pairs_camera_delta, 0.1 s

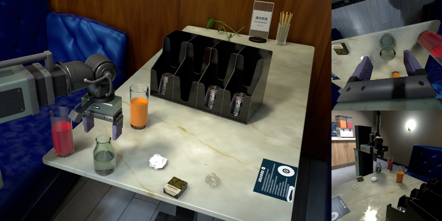R -175 53 1067, -5 86 52, -93 -23 29, 77. Base. Camera 752, 5 -86 -51

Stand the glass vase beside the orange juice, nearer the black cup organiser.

position x=-1 y=+24 z=+14 | base forward=+0 left=+0 turn_left=+0.0
